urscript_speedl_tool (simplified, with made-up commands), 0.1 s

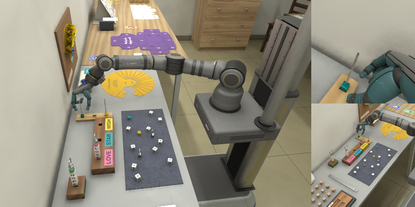R -286 624 771, 6 91 -40, -99 0 -16, 22, tips 13 15 105, 13 63 106, 5 37 63. Camera 665, 3 60 80, 100 -5 0

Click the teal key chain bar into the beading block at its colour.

speedl(in_tool([0.015, 0.001, 0.037, 0.02, 0.00, -0.04]), a=5)
rq_move(190)
set_thumb([-0.001, 0.031, 0.000])
set_index([0.000, -0.031, 0.003])
set_middle([0.000, 0.000, 0.000])
